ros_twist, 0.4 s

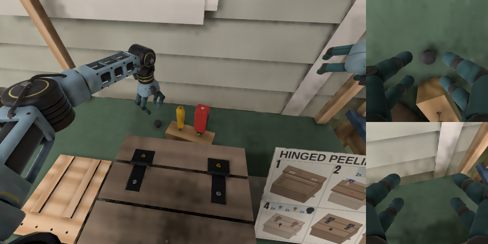R 558 -342 362, 76 -18 -62, -22 -98 1, 65, tips 19 -41 131, 19 41 131, -19 41 131, -19 -41 131. L 608 213 102, -1 0 -100, 77 -64 -1, 36, tips 19 26 131, 19 -26 131, -19 -26 131, -19 26 131. Base. Head 8 49. Camera 132 10 581, 65 9 -76, 14 -99 0

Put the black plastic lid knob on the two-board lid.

right_twist: {linear: {x: 0.000, y: 0.000, z: 0.000}, angular: {x: 0.00, y: 0.00, z: 0.00}}
right_gripper: {position: 0.066}
right_thumb: {thumb_x: 0.000, thumb_y: 0.000, thumb_z: 0.000}
right_index: {index_x: 0.000, index_y: 0.000, index_z: 0.000}
right_middle: {middle_x: 0.000, middle_y: 0.000, middle_z: 0.000}
right_ring: {ring_x: 0.000, ring_y: 0.000, ring_z: 0.000}
left_twist: {linear: {x: -0.002, y: 0.001, z: -0.030}, angular: {x: 0.00, y: 0.00, z: 0.00}}
left_gripper: {position: 0.036}
left_thumb: {thumb_x: 0.000, thumb_y: 0.000, thumb_z: 0.000}
left_index: {index_x: 0.000, index_y: 0.000, index_z: 0.000}
left_middle: {middle_x: 0.000, middle_y: 0.000, middle_z: 0.000}
left_ring: {ring_x: 0.000, ring_y: 0.000, ring_z: 0.000}
cmd_vel: {linear: {x: 0.000, y: 0.000}, angular: {z: 0.000}}
head: {pan: 0.00, tilt: 0.00}
